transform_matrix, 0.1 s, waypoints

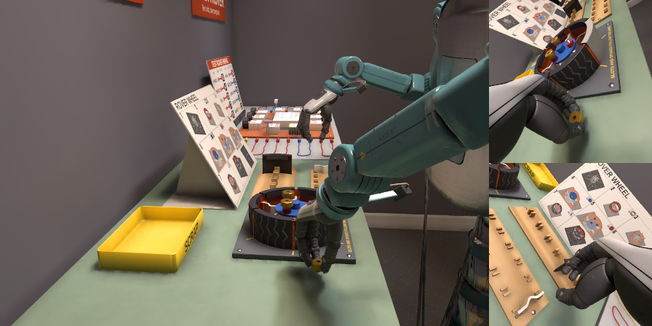R 381 -374 108, 0 0 -100, 94 34 0, 24, tips 15 27 124, 24 66 125, 6 66 125. L 390 217 19, 0 0 -100, -59 81 0, 16, tips 16 -31 124, 24 -63 125, 6 -62 124. Base. Camera 421 888 387, 13 -95 -27, -99 -13 -2
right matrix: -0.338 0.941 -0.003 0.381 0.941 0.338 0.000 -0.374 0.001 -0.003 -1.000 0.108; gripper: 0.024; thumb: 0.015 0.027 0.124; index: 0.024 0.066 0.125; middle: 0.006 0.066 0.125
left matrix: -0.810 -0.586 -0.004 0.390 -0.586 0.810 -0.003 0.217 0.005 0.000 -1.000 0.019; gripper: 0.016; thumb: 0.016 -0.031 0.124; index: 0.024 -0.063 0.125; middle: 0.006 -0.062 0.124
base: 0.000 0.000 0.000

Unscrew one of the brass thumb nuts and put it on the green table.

right matrix: -0.338 0.941 -0.002 0.381 0.941 0.338 0.000 -0.374 0.001 -0.002 -1.000 0.108
left matrix: -0.814 -0.580 -0.003 0.390 -0.580 0.814 -0.002 0.217 0.004 0.000 -1.000 0.005; gripper: 0.002; thumb: 0.017 -0.048 0.118; index: 0.022 -0.054 0.122; middle: 0.006 -0.056 0.122
